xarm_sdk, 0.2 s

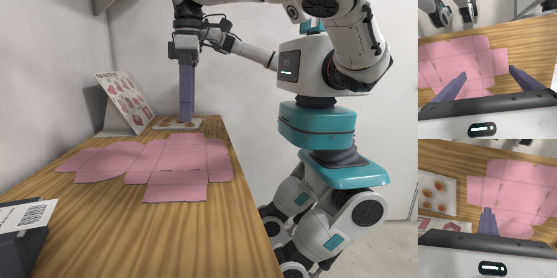R 493 -76 176, 20 -4 -98, -1 100 -4, 0. L 463 240 182, 4 4 -100, 1 100 4, 128. Base. Camera 422 813 290, -2 -95 -30, -100 2 -1
right.set_servo_cartesian([493.3, -75.9, 175.6, -177.5, 11.3, -179.1])
right.set_gripper_position(0)
left.set_servo_cartesian([463.2, 240.4, 181.8, 177.7, 2.3, 179.5])
left.set_gripper_position(850)
base.move(0.0, 0.0, 0.0)

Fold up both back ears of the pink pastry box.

right.set_servo_cartesian([523.9, -87.4, 159.4, -172.7, 14.1, -177.6])
right.set_gripper_position(1)
left.set_servo_cartesian([500.8, 253.1, 164.6, 172.5, 7.8, 178.1])
left.set_gripper_position(584)
